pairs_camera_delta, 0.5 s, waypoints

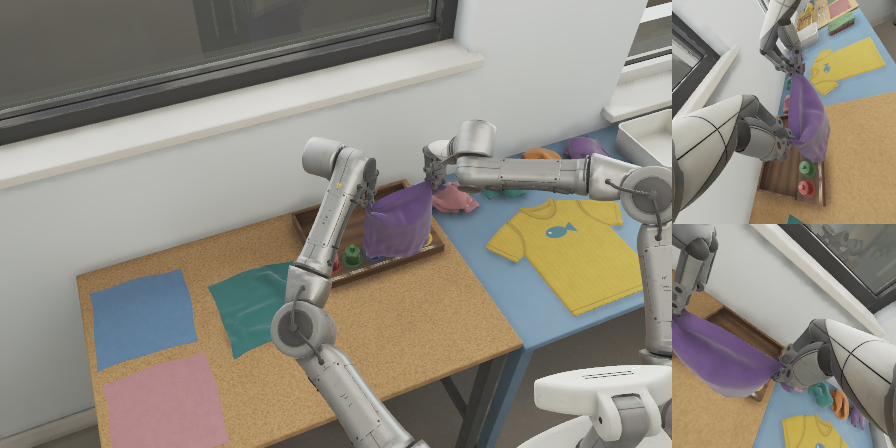R 233 -98 1478, 1 68 73, -38 -67 64, 0, tips 17 44 135, 25 53 136, 8 51 135, -11 51 132. L 61 -46 1434, 1 69 73, -62 57 -53, 0, tips 19 -55 132, 28 -61 138, 5 -42 131, -11 -51 131. Base. Camera 1338, -2 -68 -73

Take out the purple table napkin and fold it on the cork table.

R: position x=+0 y=+5 z=+7 thumb thumb_x=+5 thumb_y=+38 thumb_z=-19 index index_x=-6 index_y=-22 index_z=-10 middle middle_x=-3 middle_y=-10 middle_z=-6 ring ring_x=+0 ring_y=+0 ring_z=+0 | L: position x=+0 y=+5 z=+7 thumb thumb_x=+2 thumb_y=-26 thumb_z=-15 index index_x=-9 index_y=+29 index_z=-13 middle middle_x=+0 middle_y=+1 middle_z=-1 ring ring_x=+0 ring_y=+0 ring_z=+0
